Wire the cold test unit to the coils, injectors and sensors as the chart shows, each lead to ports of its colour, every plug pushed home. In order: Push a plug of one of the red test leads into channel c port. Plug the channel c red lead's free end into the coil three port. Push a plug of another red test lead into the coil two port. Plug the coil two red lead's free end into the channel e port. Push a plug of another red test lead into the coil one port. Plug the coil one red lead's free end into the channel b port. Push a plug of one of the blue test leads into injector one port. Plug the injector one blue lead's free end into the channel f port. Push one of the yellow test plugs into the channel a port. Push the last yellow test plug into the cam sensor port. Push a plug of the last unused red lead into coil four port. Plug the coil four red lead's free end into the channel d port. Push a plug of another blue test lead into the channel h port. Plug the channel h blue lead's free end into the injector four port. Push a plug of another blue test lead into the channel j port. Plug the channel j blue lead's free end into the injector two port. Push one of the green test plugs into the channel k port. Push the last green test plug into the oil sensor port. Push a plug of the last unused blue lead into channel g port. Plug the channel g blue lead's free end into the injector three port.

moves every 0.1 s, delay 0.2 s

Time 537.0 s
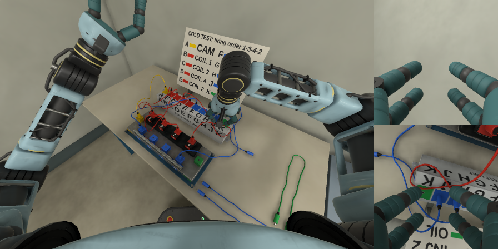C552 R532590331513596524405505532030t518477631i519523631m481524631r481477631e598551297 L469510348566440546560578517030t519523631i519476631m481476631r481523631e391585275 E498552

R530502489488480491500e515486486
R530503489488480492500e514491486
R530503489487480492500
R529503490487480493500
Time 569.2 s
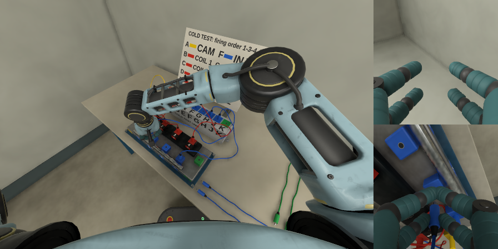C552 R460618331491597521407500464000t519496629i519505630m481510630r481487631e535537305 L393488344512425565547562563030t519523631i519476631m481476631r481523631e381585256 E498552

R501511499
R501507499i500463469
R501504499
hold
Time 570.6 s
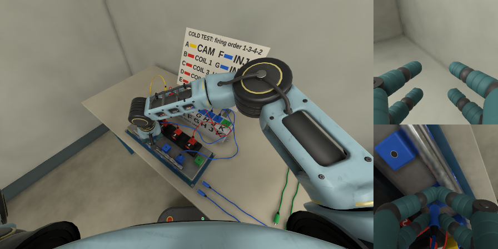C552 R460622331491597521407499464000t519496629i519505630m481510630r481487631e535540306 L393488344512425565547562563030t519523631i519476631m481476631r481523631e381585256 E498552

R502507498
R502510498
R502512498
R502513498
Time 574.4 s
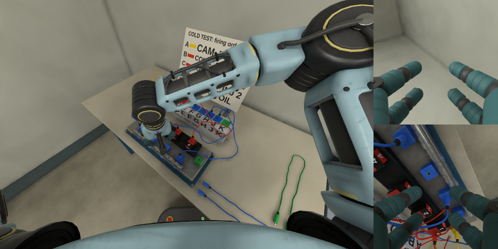C552 R473598316491597522407500464030t519477631i519523631m481523631r481476631e551521303 L392488344512425565547562563030t519523631i519476631m481476631r481523631e381585256 E498552

hold
R501499499 L502498498
R501495499e499496500 L502494498e500495501
R501487499e499488500 L502486498e500487501
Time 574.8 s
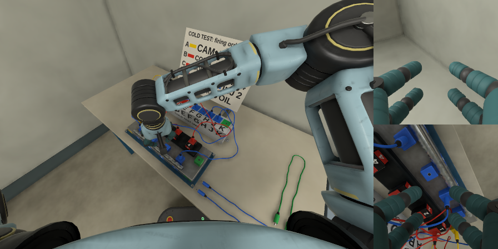C552 R473598315492597521407500464030t519477631i519523631m481523631r481476631e551521303 L392488344512425565547562563030t519523631i519476631m481476631r481523631e381585256 E498552

R501477499e500480500 L501477499e500479501
R501470499e500475500 L501470498e499472502
R501469499e500474500 L502468498e499470502
R501470499e500474500 L502470498e499471501
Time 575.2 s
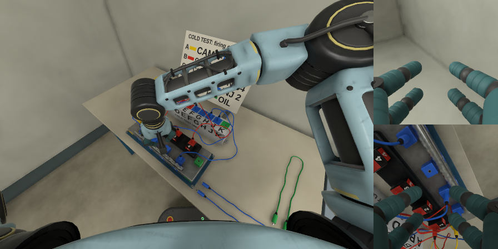C552 R473597315492597521407500464030t519477631i519523631m481523631r481476631e551521303 L392487344512425565547562563030t519523631i519476631m481476631r481523631e381584256 E498552

R501473499e499475500 L502473499e500473501
R501477499e499476501 L501477499e501477500
R501484499e498481501 L501484499e503484499
Le503492499
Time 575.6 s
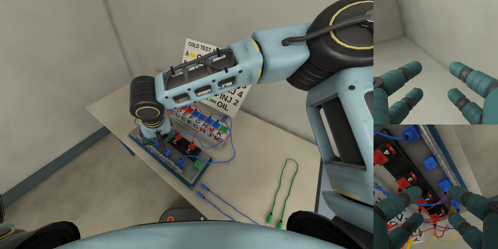C552 R473597315492597521407500464030t519477631i519523631m481523631r481476631e551520303 L393486344512425565547562563030t519523631i519476631m481476631r481523631e380583256 E498552

hold
hold
hold
R502499498
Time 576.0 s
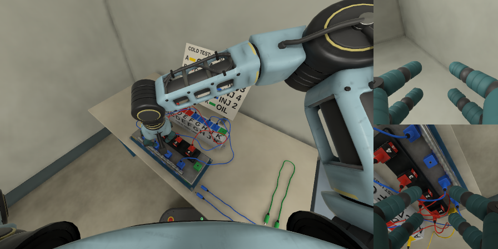C552 R473599315492597521407500464030t519477631i519523631m481523631r481476631e551521303 L392488344512425565547562563030t519523631i519476631m481476631r481523631e381585256 E498552

R505497497499501502500
R509495495497502505500
R515495493493503509500
R521499490490504512500
R526503488487505515500
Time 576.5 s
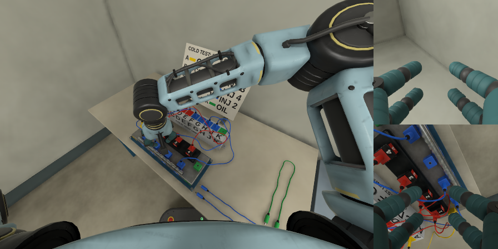C552 R476597314487597518406494466030t519477631i519523631m481523631r481476631e556521303 L392488344512425565547562563030t519523631i519476631m481476631r481523631e381585256 E498552

R529507487486506517500
R531510485484507517500
R533512484483507516500e561526491
R535513483482506516500
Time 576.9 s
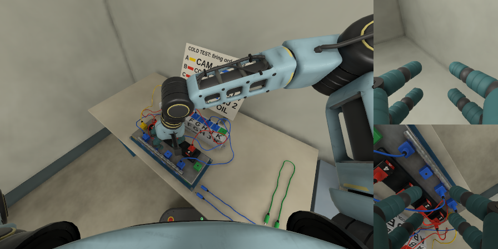C552 R483599311472596507407475473030t519477631i519523631m481523631r481476631e575527304 L392488344512425565547562563030t519523631i519476631m481476631r481523631e381585256 E498552

R536513483482506515500
R537514482482506514500
R539515481481506513500
R540516480480505513500
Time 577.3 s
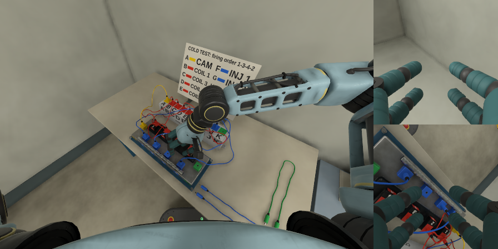C552 R493603305455589491412454487030t519477631i519523631m481523631r481476631e595538297 L392488344512425565547562563030t519523631i519476631m481476631r481523631e381585256 E498552

R542517480479505512500
R544518479478504511500
R546519477478504509500
R547520476477504508500e527518458
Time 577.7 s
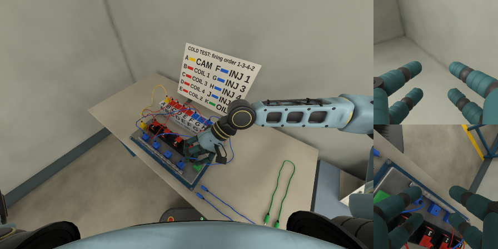C552 R506608298441577475420440505030t519477631i519523631m481523631r481476631e611550284 L392488344512425565547562563030t519523631i519476631m481476631r481523631e381585256 E498552

R549522475476503506500
R551523474476502504500
R553525473476502502500
R554526472476502500500
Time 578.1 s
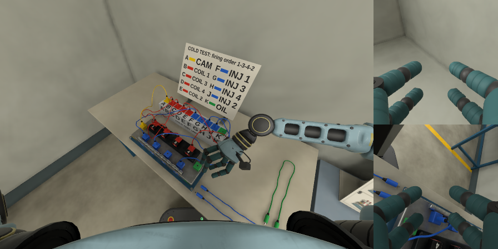C552 R522615290433562460427437525030t519477631i519523631m481523631r481476631e619556270 L392488344512425565547562563030t519523631i519476631m481476631r481523631e381585256 E498552

R555527470476501498500
R556527470476501496500
R556528469477500494500
R555529469477500492500
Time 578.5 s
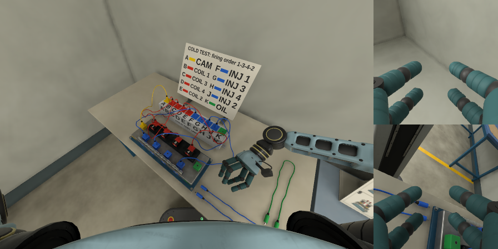C552 R540623281430549447429445544030t519477631i519523631m481523631r481476631e623558260 L392488344512425565547562563030t519523631i519476631m481476631r481523631e380585256 E498552

R555530469478500490500
R555530469479500487500
R554530468481500485500
R551530469482501485500
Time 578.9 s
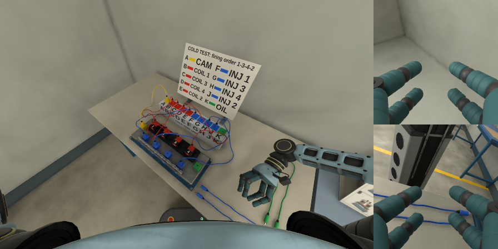C552 R558633270433539437426465557030t519477631i519523631m481523631r481477631e623559256 L392488344512425565547562563030t519523631i519476631m481476631r481523631e380585256 E498552

R547530471484501485500
R538527477487501487500
R529523482491500489500
R517515490495499493500
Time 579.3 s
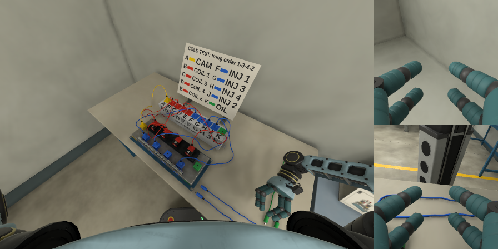C552 R575643260437536431424489564030t519477631i519523631m481523631r481477631e623561256 L392488344512425565547562563030t519523631i519476631m481476631r481523631e380585256 E498552

R508508495
R503503498499499498500
hold
hold
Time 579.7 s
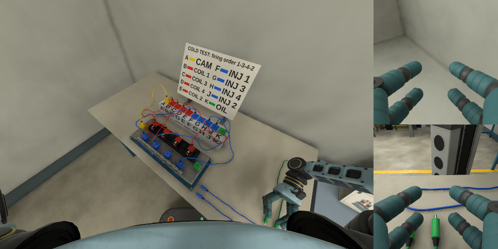C552 R581647257440536428423499564030t519477631i519523631m481523631r481477631e622563257 L392488344512425565547562563030t519523631i519476631m481476631r481523631e380585256 E498552

hold
hold
R499499499
R498499500
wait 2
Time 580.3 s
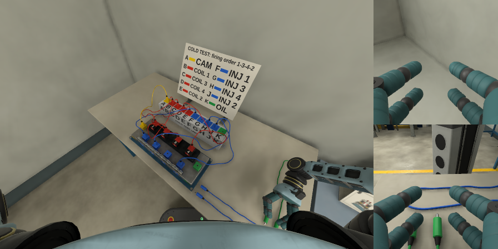C552 R581648257441536428423500564030t519477631i519523631m481523631r481477631e622563258 L392488344512425565547562563030t519523631i519476631m481476631r481523631e380585256 E498552

hold
hold
R500509500t500505500i500495500m500495500r500505500
R501518501500500501500
R502523502t500502500i500498500m500498500r500502500
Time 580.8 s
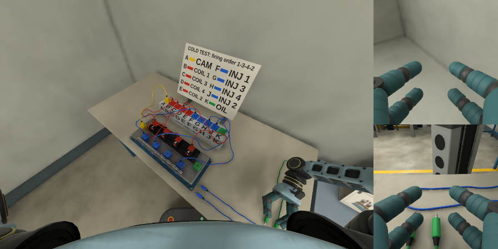C552 R580648257441536428423500564030t519477631i519523631m481523631r481477631e622563258 L392488344512425565547562563030t519523631i519476631m481476631r481523631e380585256 E498552

R501522502t500507498i500488496m500488496r500512496e492519513
R501517500t500501500i500498500m500499500r500501500e495514505
R500511499t500507498i500488496m500489496r500512496
Rt500498501i500504501m500504501r500497501
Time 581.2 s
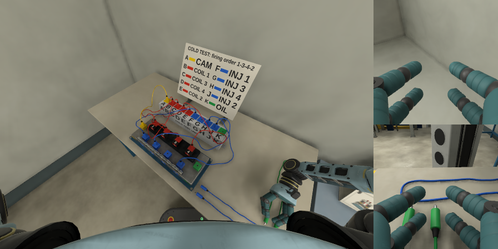C552 R581655258440534428423500563015t519484630i519515630m481515630r481484630e620569263 L392488344512425565547562563030t519523631i519476631m481476631r481523631e380585256 E498552

R500502499m500504501
Rm500505502r500494502
Rm500504502
Rr500493503
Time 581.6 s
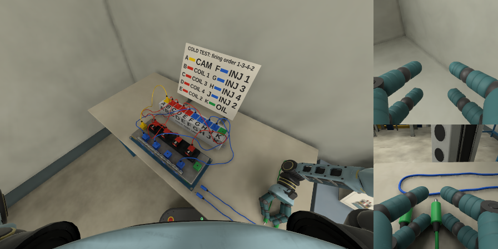C552 R581657258440535428423500564017t519483631i519517630m481517630r481486629e620569263 L392488344512425565547562563030t519523631i519476631m481476631r481523631e381585256 E498552

R501501499500499500500
Rr500492502
Rm500503501r500493502
Rr500493502
